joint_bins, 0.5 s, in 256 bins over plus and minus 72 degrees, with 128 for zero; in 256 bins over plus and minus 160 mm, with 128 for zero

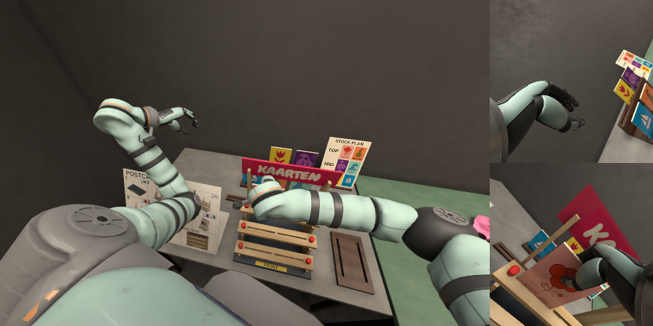R joints 76 10 -81 103 61 -110 126, 387 129 284, 20 1 -98, 94 29 19, 3, tips 13 31 105, 21 46 106, 6 47 106. L joints 36 14 60 125 111 -155 32, 404 425 441, 49 -14 -86, -83 23 -51, 20, tips 12 -23 105, 20 -56 106, 5 -56 106. Torso joints 412. Base. Head 28 44. Camera 69 41 747, 63 34 -70, 47 -88 0

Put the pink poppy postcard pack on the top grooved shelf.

128 128 128 129 128 127 129 0 128 128 128 128 128 128 128 128 128 128 128 128 128 128 128 128 63 128 128 128 128 128 128 128 128 128 128 128 128 128 128 128
